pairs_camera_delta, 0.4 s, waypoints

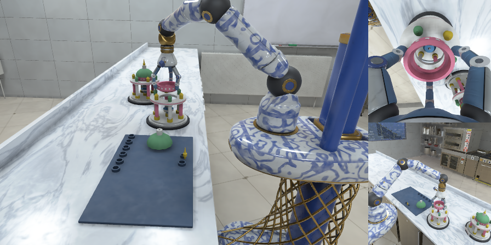R -77 -176 1166, -1 91 41, -75 -28 60, 97, tips 0 -58 147, 49 28 147, -48 28 147. Base. Camera 509, 2 -91 -41

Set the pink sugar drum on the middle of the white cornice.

position x=+1 y=+25 z=+19 rotation rx=+0.3 ry=+1.2 rz=+0.8 grip=-15 thumb thumb_x=+0 thumb_y=+6 thumb_z=+0 index index_x=-9 index_y=-5 index_z=+0 middle middle_x=+9 middle_y=-4 middle_z=+0
